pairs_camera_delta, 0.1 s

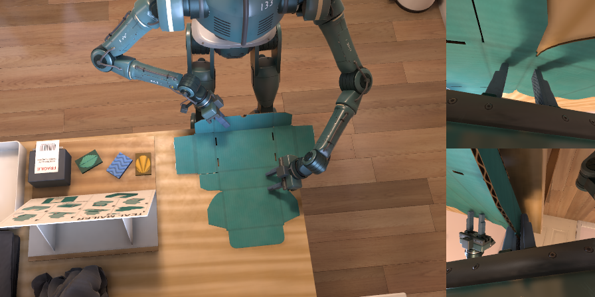R 10 -89 1642, 57 56 60, -10 -68 73, 3. L 164 112 1612, -60 33 73, 10 93 -35, 40. Base. Camera 2323, 2 -36 -93

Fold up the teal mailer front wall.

R: position x=+3 y=+7 z=-47 rotation rx=+14.1 ry=-1.6 rz=+0.4 grip=-3 | L: position x=+8 y=+11 z=+6 rotation rx=-0.1 ry=+0.3 rz=+0.0 | base forward=+0 left=+0 turn_left=+0.0
